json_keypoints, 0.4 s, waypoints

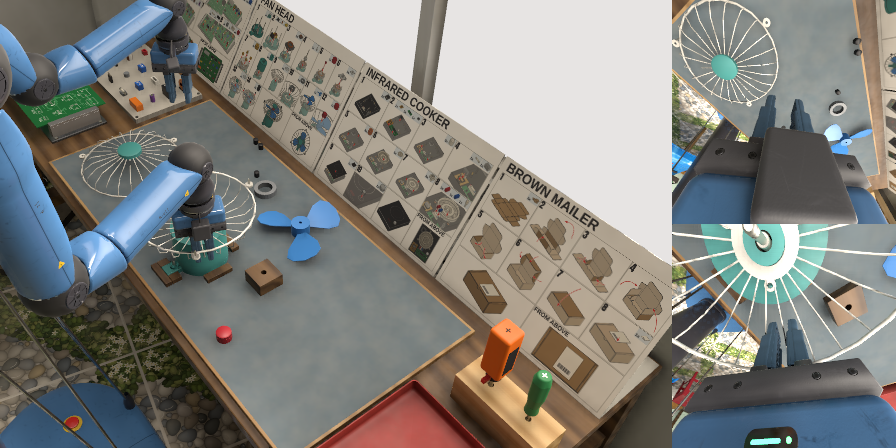R 399 -85 118, 0 0 -100, 93 -38 0, 13. L 572 289 209, -1 -1 -100, 77 -64 0, 24. Base. Camera -18 -973 1131, 46 55 -70, 78 -62 3
{"right": {"points": [398.1, -84.9, 238.4, 383.3, -78.3, 118.3, 414.1, -90.8, 118.4]}, "left": {"points": [572.6, 289.5, 328.6, 588.8, 274.3, 208.6, 554.8, 302.8, 208.6]}, "base": [0.0, 0.0, 0.000]}

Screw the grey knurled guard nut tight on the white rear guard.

{"right": {"points": [399.2, -86.3, 288.5, 385.8, -80.2, 168.5, 413.8, -91.5, 168.6]}, "left": {"points": [596.6, 235.3, 330.7, 629.4, 208.7, 210.8, 562.2, 259.7, 210.7]}, "base": [-0.1, 0.0, 0.000]}
